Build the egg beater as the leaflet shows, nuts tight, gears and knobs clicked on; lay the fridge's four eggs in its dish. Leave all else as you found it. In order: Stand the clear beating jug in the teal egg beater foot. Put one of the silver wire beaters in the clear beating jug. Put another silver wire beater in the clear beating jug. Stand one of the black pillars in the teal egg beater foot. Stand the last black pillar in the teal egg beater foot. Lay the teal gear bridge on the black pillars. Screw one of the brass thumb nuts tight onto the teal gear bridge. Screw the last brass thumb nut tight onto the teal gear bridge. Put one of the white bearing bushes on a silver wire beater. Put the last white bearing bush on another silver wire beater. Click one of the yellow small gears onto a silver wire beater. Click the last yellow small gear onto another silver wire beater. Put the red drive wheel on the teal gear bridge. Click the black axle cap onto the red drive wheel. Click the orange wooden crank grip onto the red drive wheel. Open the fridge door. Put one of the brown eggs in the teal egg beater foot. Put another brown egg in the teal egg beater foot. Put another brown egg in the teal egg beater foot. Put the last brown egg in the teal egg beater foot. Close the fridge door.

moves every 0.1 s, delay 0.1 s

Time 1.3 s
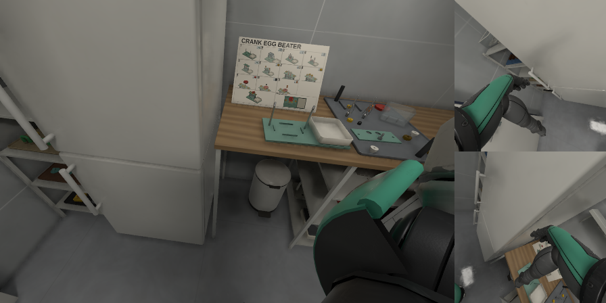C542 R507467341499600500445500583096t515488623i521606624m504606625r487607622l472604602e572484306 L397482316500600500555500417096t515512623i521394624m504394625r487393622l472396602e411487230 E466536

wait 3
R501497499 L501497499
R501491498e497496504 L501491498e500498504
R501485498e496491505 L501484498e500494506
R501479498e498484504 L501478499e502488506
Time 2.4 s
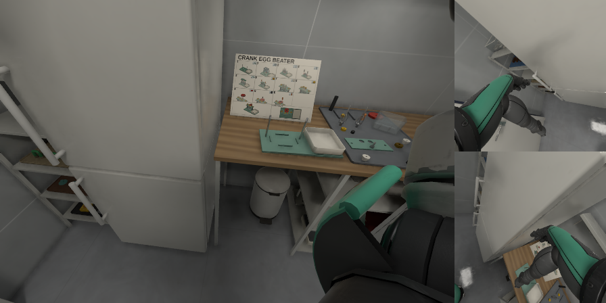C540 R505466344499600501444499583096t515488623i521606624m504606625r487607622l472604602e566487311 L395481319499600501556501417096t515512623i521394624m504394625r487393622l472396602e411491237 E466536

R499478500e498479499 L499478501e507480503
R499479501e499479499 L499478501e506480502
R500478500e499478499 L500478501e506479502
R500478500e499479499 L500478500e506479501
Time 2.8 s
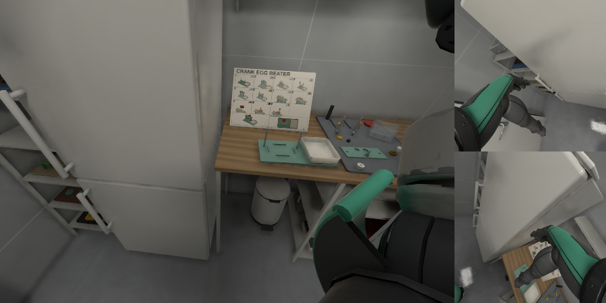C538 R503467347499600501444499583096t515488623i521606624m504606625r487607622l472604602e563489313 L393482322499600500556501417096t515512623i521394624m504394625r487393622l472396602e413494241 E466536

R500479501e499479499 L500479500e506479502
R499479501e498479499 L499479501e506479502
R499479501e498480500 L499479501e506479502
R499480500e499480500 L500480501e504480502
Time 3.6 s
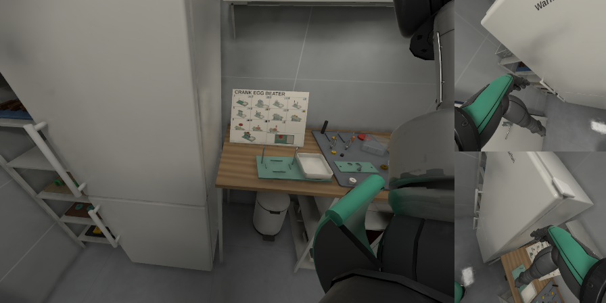C536 R500468351499600500444500583096t515488623i521606624m504606625r487607622l472604602e559491317 L390484326499600500556501417096t515512623i521394624m504394625r487393622l472396602e416495246 E466536

R500483501e500483502 L499483501500500499500e501484503
R499486500e502485504 L499486501e495488502
R499492500e502491504 L500492500e494495503
L499497500e498500503
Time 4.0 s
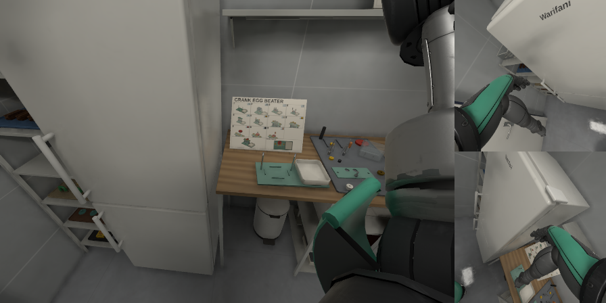C536 R499470352499600500444499583096t515488623i521606624m504606625r487607622l472604602e558493318 L389486327500600500556500417096t515512623i521394624m504394625r487393622l472396602e415498248 E466536

hold
hold
R501498500
hold
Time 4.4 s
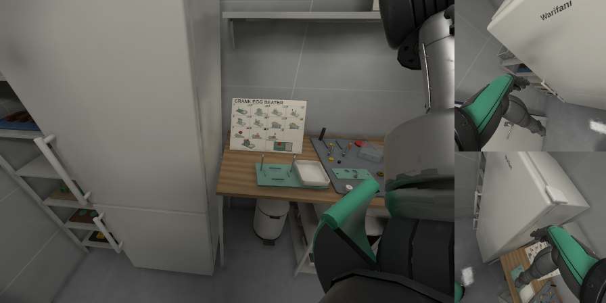C536 R499471353499600500444500583096t515488623i521606624m504606625r487607622l472604602e559493319 L389487327500600500556500417096t515512623i521394624m504394625r487393622l472396602e415498249 E466536

R502501504499501502500 L500503501501501499500
R504509517497504506500e512507502 L497515507504503494500
R508518533494508512500e520516505 L492531513506504488500
R511527548492511518500 L488547517509506482500
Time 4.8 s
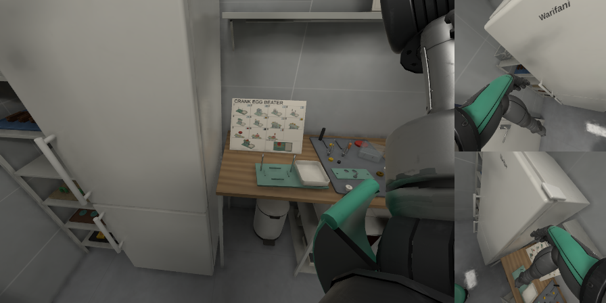C536 R499473356496600498446499584096t515488623i521606624m504606625r487607622l472604602e560494320 L389489329503600502554500416096t515512623i521394624m504394625r487393622l472396602e412501250 E466536

R514534556490513522500 L487558517511507478500
R516536557490515523500 L487564511511505475500
R518535553490516524500 L489566502509503473500
R519533548491516524500 L492566492507501473500e478567479
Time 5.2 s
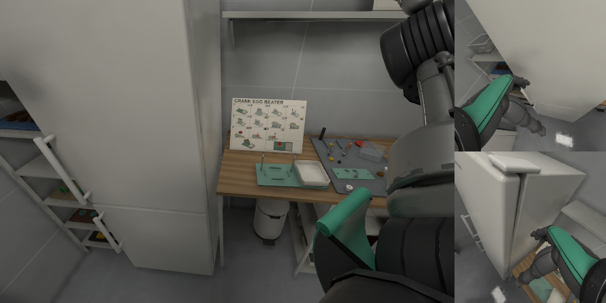C536 R504487379462592488465498594096t515488623i521606624m504606625r487607622l472604602e571506323 L385515335537592516546497411096t515512623i521394624m504394625r487393622l472396602e399524247 E466536

R520531544491516524500 L496565485504500473500
R520529540491516524500 L500564480501499474500
R520526537491516525500 L503564479498498474500
R519522533492516525500 L505564477495498475500
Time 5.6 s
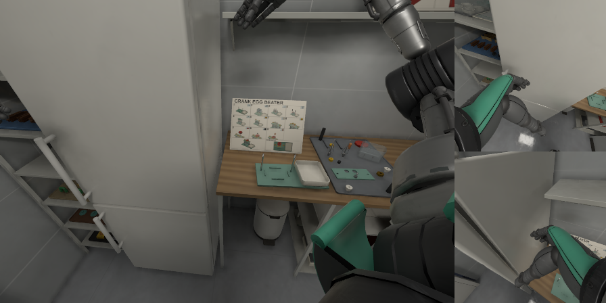C536 R511500398430571488487504599096t515488623i521606624m504606625r487607622l472604602e580519324 L384541330568570521543484411096t515512623i521394624m504394625r487393622l472396602e392552238 E466536

R518519530492516525500 L507563475493498476500
R517516526491515525500 L510562473492498477500
R516512523491514525500 L512561471491497477500
R515508521492513526500 L514561471490496477500
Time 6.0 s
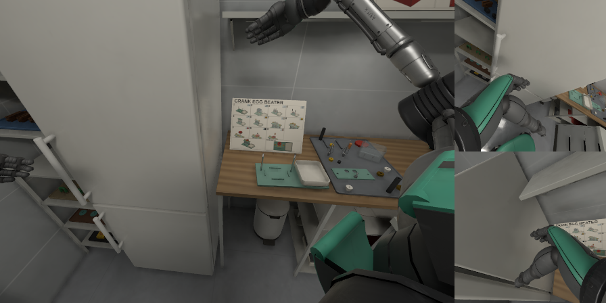C536 R517506409410544497504514599096t515488623i521606624m504606625r487607622l472604602e589528320 L388564320586548519539465415096t515512623i521394624m504394625r487393622l472396602e395572226 E466536

R514505520491513527500 L515560471489496477500
R513503518491512527500 L516560470488496477500
R512502516491511527500 L517559470488495478500
R512500514490510528500 L518559469488494478500
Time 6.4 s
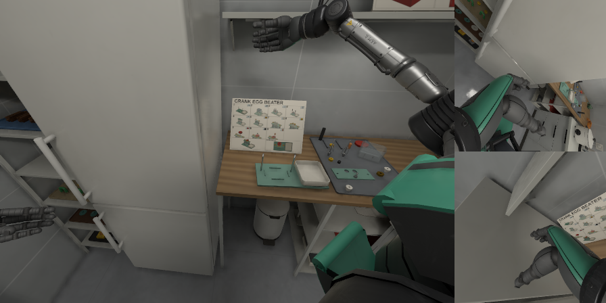C536 R523507419401504513513532594096t515488623i521606624m504606625r487607622l472604602e593532317 L395591307596517520526439426096t515512623i521394624m504394625r487393622l472396602e402588213 E466536

R512499513490509528500 L518559468488493478500
R511498512490509528500 L518559467487491479500
R510499511490508528500 L517558466487490480500
R510499510489507528500 L516556465488488482500
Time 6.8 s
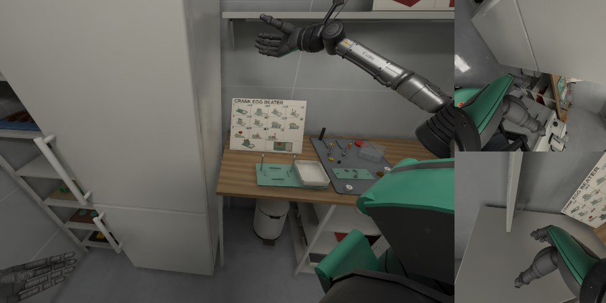C536 R528505426410468528508551586096t515488623i521606624m504606625r487607622l472604602e596534315 L403614294595491531512421440096t515512623i521394624m504394625r487393622l472396602e413598199 E466536

R509501510488506528500 L516556464488487483500
R509502510488506528500 L516555462487486484500
R510504510488506528500 L514554460487485486500
R509505509489505528500 L513552459487484488500
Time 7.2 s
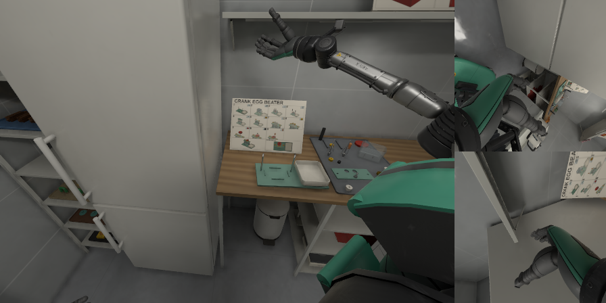C536 R533505431432441543492565576096t515488623i521606624m504606625r487607622l472604602e597536314 L409637279582476552501410457096t515512623i521394624m504394625r487393622l472396602e425603186 E466536

R509507508488505528500 L512550457488484489500
R509510508487504528500 L511547455488483491500
R509511508487504528500 L510542457488484493500
R508515508487504528500 L508534464489487495500
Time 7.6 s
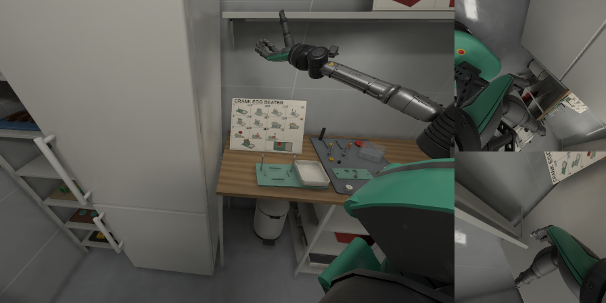C536 R537507434458429556472569566096t515488623i521606624m504606625r487607622l472604602e597536314 L412656264566475571496404471096t515512623i521394624m504394625r487393622l472396602e438603174 E466536

R508517507487504527500 L505523475493492497500
R507519507487504527500e498507502 L502511488496496499500e505500496
R507522506487505527500 Le501499497
R507525505486505527500
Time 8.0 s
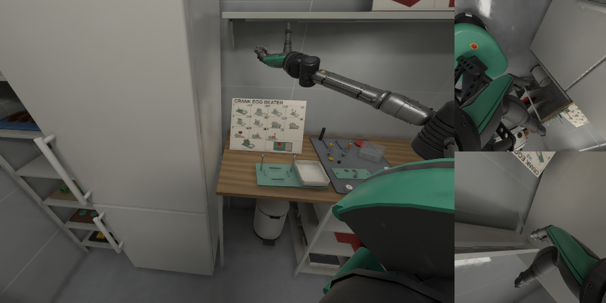C536 R542515438494432573445563554096t515488623i521606624m504606625r487607622l472604602e596538315 L414666253554481582494402481096t515512623i521394624m504394625r487393622l472396602e444602169 E466536

R507523503487505528500
R506525502487505528500
R505528501487505527500
R505530500486506527500
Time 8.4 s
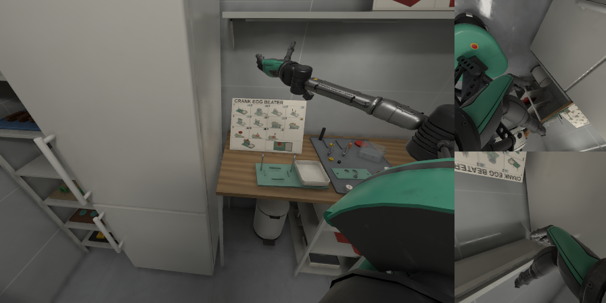C536 R546527440524452584426547548096t515488623i521606624m504606625r487607622l472604602e595540316 L414666254554481582494402482096t515512623i521394624m504394625r487393622l472396602e444602168 E466536

R504531499486506527500
R504531497486506527500
R504532495486507527500
R504532494487508527500
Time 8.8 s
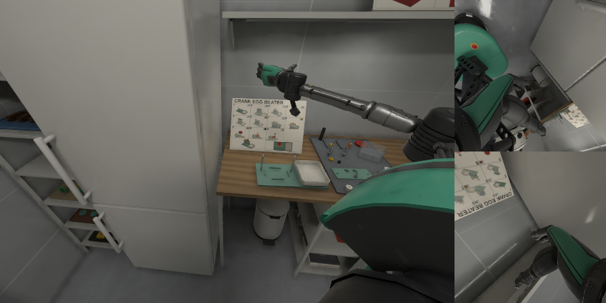C536 R548539440542479588416529547096t515488623i521606624m504606625r487607622l472604602e594541316 L414666254554481582494402482096t515512623i521394624m504394625r487393622l472396602e444602168 E466536

R503533492487509526500
R503534491486510526500
R503533489486510526500
R503532488487511526500
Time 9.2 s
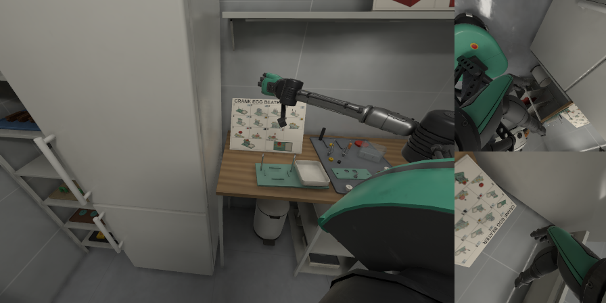C536 R551557436555520581417503556096t515488623i521606624m504606625r487607622l472604602e594542316 L414666254554481582494402482096t515512623i521394624m504394625r487393622l472396602e444602168 E466536

R504532487487512525500
R504531485487513525500
R505530484487514525500
R506528483488515524500
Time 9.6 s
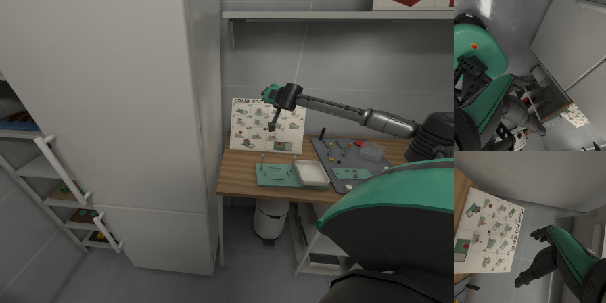C536 R552570430555550567428488568096t515488623i521606624m504606625r487607622l472604602e595542315 L414666254554481582494402482096t515512623i521394624m504394625r487393622l472396602e444602168 E466536

R506527482488516523500
R507526481488517523500
R508524481489518523500
R509522480490520522500
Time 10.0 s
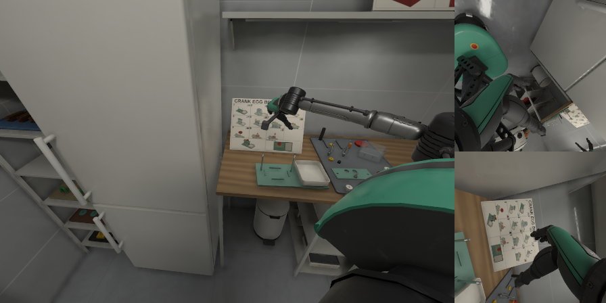C536 R554582422545577544451481585096t515488623i521606624m504606625r487607622l472604602e597542314 L414666254554481582494402482096t515512623i521394624m504394625r487393622l472396602e444602168 E466536

R510519480490521521500
R512518480490521520500
R513516480491521520500
R515514480491523518500
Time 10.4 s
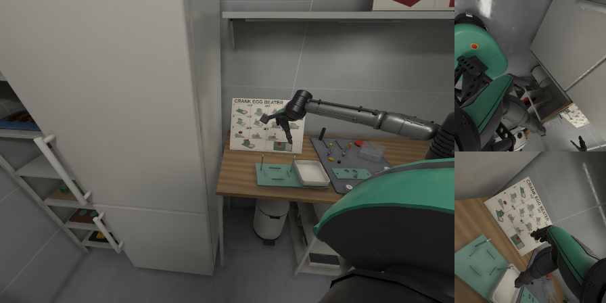C536 R558593412525595518488485598096t515488623i521606624m504606625r487607622l472604602e599540311 L414666254554481582494402482096t515512623i521394624m504394625r487393622l472396602e444602168 E466536

R516512480492524517500
R517510481493524516500
R514508484494520514500
R508504491496511508500
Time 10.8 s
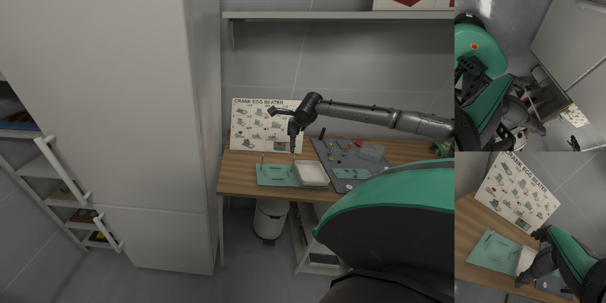C536 R564598403504600502524497597096t515488623i521606624m504606625r487607622l472604602e602536308 L414666254554481582494402482096t515512623i521394624m504394625r487393622l472396602e444602168 E466536

hold
hold
hold
hold
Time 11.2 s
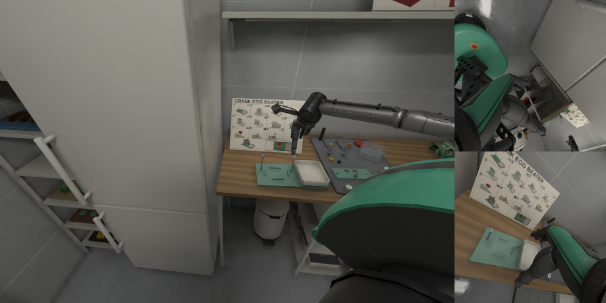C536 R565599402500600500530500595096t515488623i521606624m504606625r487607622l472604602e603535307 L414666254554481582494402482096t515512623i521394624m504394625r487393622l472396602e444602168 E466536

hold
B502497498
B505490495
B509481490
B513472486
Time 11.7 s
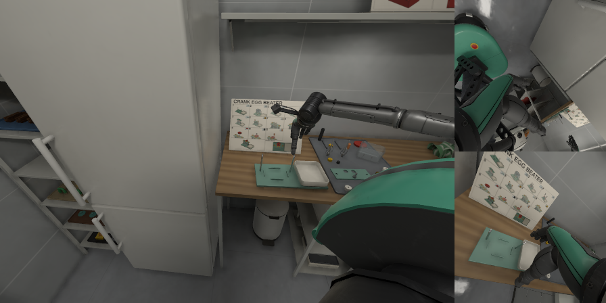C536 R565598402500600500529500596096t515488623i521606624m504606625r487607622l472604602e604535308 L415666254554481582494402481096t515512623i521394624m504394625r487393622l472396602e445602169 E466536

B517464481
B520456478
B523450474
B525445472
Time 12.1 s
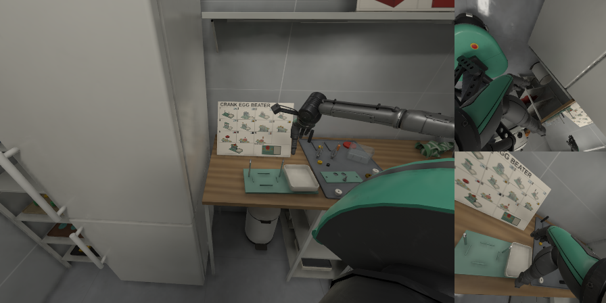C536 R565598402500600500529500596096t515488623i521606624m504606625r487607622l472604602e606535309 L415666254554481582494402481096t515512623i521394624m504394625r487393622l472396602e446602171 E466536

B527441469
B529437467
B530435466
B530434466
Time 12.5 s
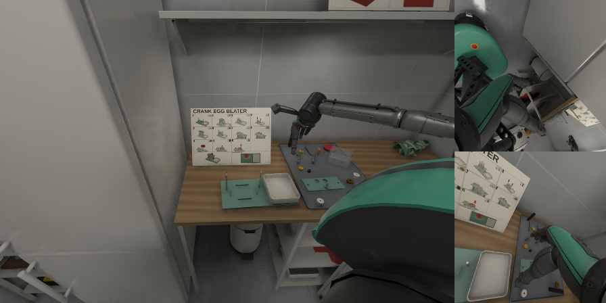C536 R565598402500600500529500596096t515488623i521606624m504606625r487607622l472604602e604535307 L415666254554481582494402481096t515512623i521394624m504394625r487393622l472396602e445602169 E466536

B529434466
B529436467
B528439468
B526443470
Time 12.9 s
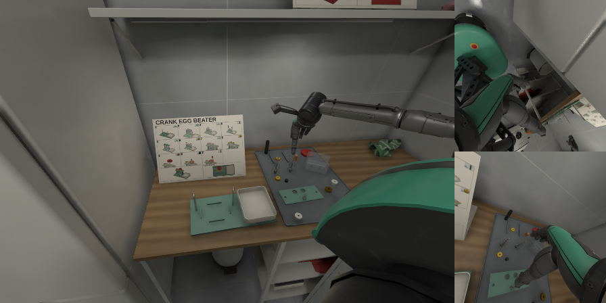C536 R565599402500600500529500596096t515488623i521606624m504606625r487607622l472604602e606535308 L414666253554481582494402482096t515512623i521394624m504394625r487393622l472396602e445602171 E466536

B524448473
B521454476
R499498498 B518461480
B515469484
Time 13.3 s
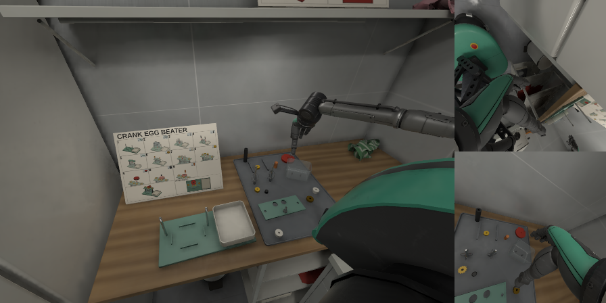C536 R565599401500600500529501596096t515488623i521606624m504606625r487607622l472604602e603535306 L414666253554482582494402482096t515512623i521394624m504394625r487393622l472396602e444602167 E466536

B511478488
B507486492
hold
hold
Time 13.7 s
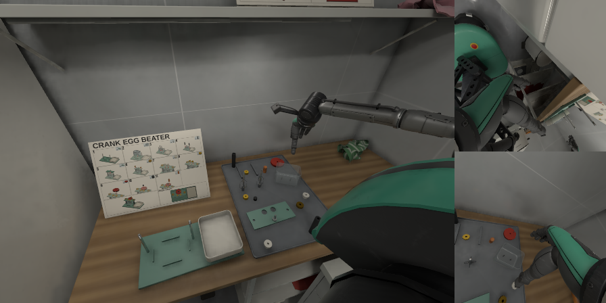C536 R565599401500600499529501596096t515488623i521606624m504606625r487607622l472604602e603535306 L414666253554482582494402482096t515512623i521394624m504394625r487393622l472396602e444602168 E466536

hold
hold
hold
hold
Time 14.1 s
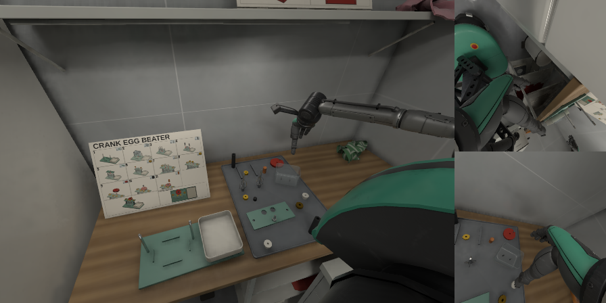C536 R565598402500600500529500596096t515488623i521606624m504606625r487607622l472604602e604535307 L415666254554481582494402481096t515512623i521394624m504394625r487393622l472396602e445602169 E466536

hold
hold
hold
hold
